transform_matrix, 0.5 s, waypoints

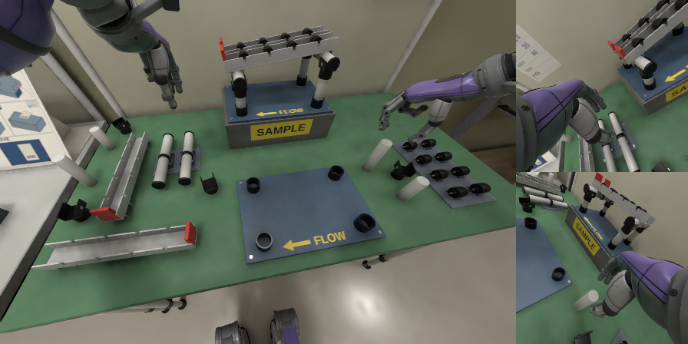R 424 -408 1013, 0 0 -100, 88 47 0, 49, tips 15 15 124, 24 78 126, 6 79 125, -10 40 66. L 552 91 1088, 0 0 -100, -100 0 0, 45, tips 15 -17 124, 23 -76 125, 6 -78 125, -10 -40 66. Base. Head -11 52. Camera 169 -15 1276, 60 -12 -79, -20 -98 0
right matrix: -0.468 0.884 -0.003 0.424 0.884 0.468 0.004 -0.408 0.005 -0.001 -1.000 1.013; gripper: 0.049; thumb: 0.015 0.015 0.124; index: 0.024 0.078 0.126; middle: 0.006 0.079 0.125; ring: -0.010 0.040 0.066
left matrix: 0.000 -1.000 -0.001 0.552 -1.000 0.000 -0.004 0.091 0.004 0.001 -1.000 1.088; gripper: 0.045; thumb: 0.015 -0.017 0.124; index: 0.023 -0.076 0.125; middle: 0.006 -0.078 0.125; ring: -0.010 -0.040 0.066
base: 0.000 0.000 0.000
head: -0.199 0.913

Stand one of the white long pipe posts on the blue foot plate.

right matrix: -0.497 0.868 0.001 0.429 0.868 0.497 0.004 -0.409 0.003 0.003 -1.000 0.995; gripper: 0.048; index: 0.024 0.077 0.126; middle: 0.006 0.078 0.125
left matrix: 0.000 -1.000 0.001 0.559 -1.000 0.000 -0.003 0.108 0.003 -0.001 -1.000 1.081; gripper: 0.048; thumb: 0.015 -0.015 0.124; index: 0.024 -0.078 0.125
head: -0.201 0.913
